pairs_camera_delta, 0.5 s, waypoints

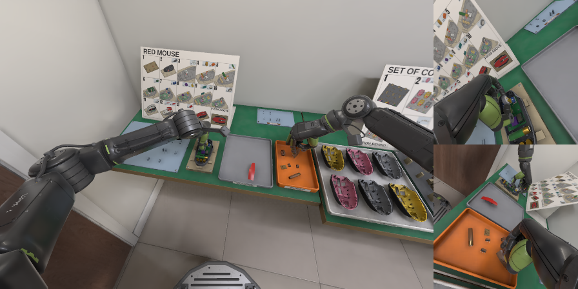R 283 25 622, 0 67 74, -96 -20 18, 0, tips 21 44 80, 17 48 124, 6 44 74, -10 40 66, -22 39 60. L -46 -4 676, 1 64 77, -18 75 -63, 10, tips 17 -29 106, 18 -64 108, 7 -45 63, -11 -43 56, -22 -42 51. Base. Head 0 48. Camera 522, 0 -67 -74

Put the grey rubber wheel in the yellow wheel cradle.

R: position x=+0 y=+0 z=+0 thumb thumb_x=+1 thumb_y=+0 thumb_z=+0 index index_x=+0 index_y=+0 index_z=+0 middle middle_x=+0 middle_y=+0 middle_z=+0 ring ring_x=+0 ring_y=+0 ring_z=+0 little little_x=+0 little_y=+0 little_z=+0 | L: position x=+0 y=+1 z=+1 rotation rx=-0.1 ry=+0.0 rz=+0.0 grip=+8 thumb thumb_x=-1 thumb_y=+6 thumb_z=+2 index index_x=+0 index_y=-5 index_z=+0 middle middle_x=+0 middle_y=+0 middle_z=+0 ring ring_x=+0 ring_y=+0 ring_z=+0 little little_x=+1 little_y=+1 little_z=+1 | base forward=+0 left=+0 turn_left=+0.0 | head pan=-0.2 tilt=-0.1
